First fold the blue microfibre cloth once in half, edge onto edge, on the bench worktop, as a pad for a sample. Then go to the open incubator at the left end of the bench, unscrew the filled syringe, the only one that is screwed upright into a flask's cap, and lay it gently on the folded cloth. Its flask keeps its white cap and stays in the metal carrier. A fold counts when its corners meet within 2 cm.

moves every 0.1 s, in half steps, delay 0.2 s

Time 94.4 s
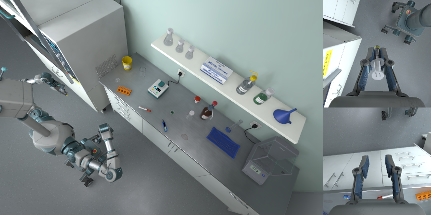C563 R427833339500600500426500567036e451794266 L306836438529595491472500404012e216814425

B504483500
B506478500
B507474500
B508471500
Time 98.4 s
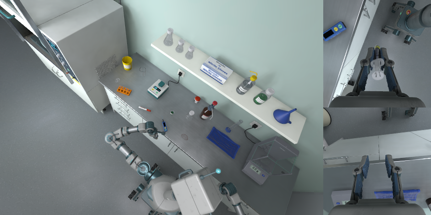C563 R649833245500600500426500567036e673795171 L527836344530595491472500404012e439813331

B510465500
B508468500
B507472500
B507476500
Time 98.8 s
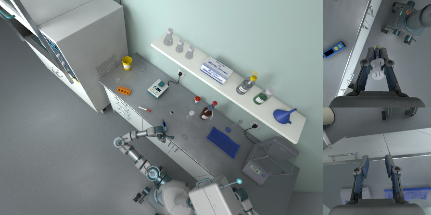C563 R667833237500600500426500567036e693794163 L546836336530595491472500404012e458813322

B506480500
B504485500
B503490500
B502494500
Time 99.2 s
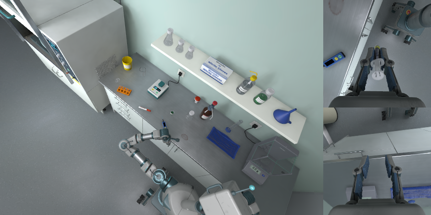C563 R676833234500600500426500567036e700794160 L554836332530595491472500404012e465813319

hold
hold
hold
hold
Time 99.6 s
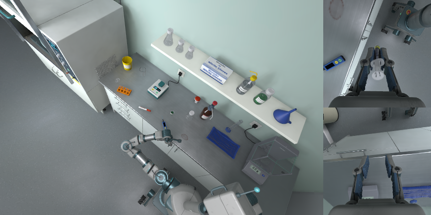C563 R679833233500600500426500567036e703794159 L557836331530595491472500404012e468813318

hold
L522500502498500496500
L546502506499500492500
L571504509497500488500
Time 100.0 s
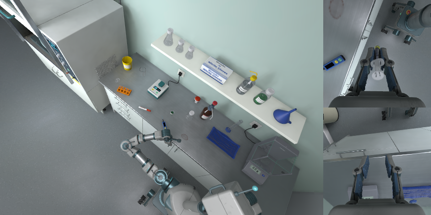C563 R678832233500600500426500567036e702795159 L557836332530595491472500404012e468813318

L589506513497500486500
L599508514495500484500
L603506514495500482500
L603506514496498480500
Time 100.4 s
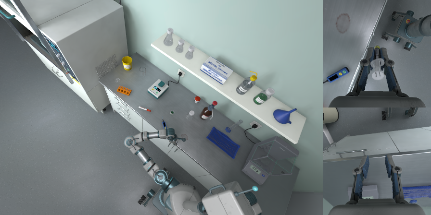C563 R678832233500600500426500567036e703794159 L574838334538592488472499404012e479812330

L603506514498498480500
L603508514498500480500e565500539
L605508514496500480500
L605506516495498482500
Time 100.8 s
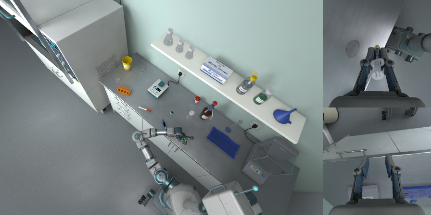C563 R678832233500600500426500567036e703794159 L593840337548587485472499404012e490812337

L603506516495498482500
L603506516498500480500
L603506516498500480500
L603506516495498482500e579514520
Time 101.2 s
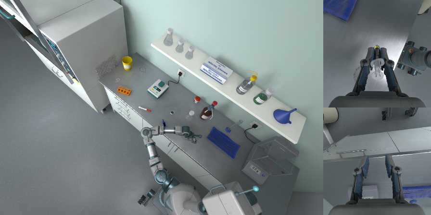C563 R678833233500600500426500567036e703794158 L619843341560578481471499404012e509814346

L603506516495498482500
L603506516498498480500
L603506516498498480500
L599508516495498482500
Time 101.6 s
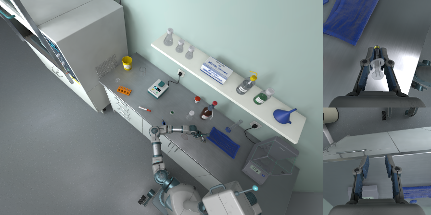C563 R678833233500600500426500567036e703795159 L638845344568571479471499404012e522817349

L595510515495500482500
L591514515497500482500
L587520517497498484500
L579522514497498486500
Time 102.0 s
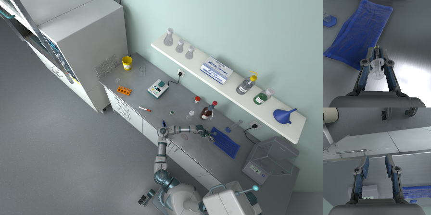C563 R678832233500600500426500567036e703795158 L660847348576561476471499404012e540823349

L573526514497498486500
L569528513497498486500
L565530513497498486500
L561530513499498488500
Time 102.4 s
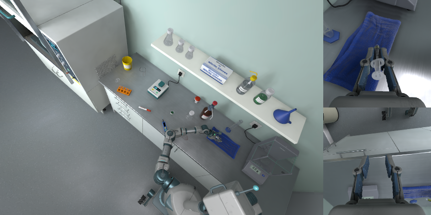C563 R678833233500600500426500567036e702795158 L681854351582551474471499404012e560832345

L557530512499498490500
L549524510499498490500
L536518507499498492500
L516508503
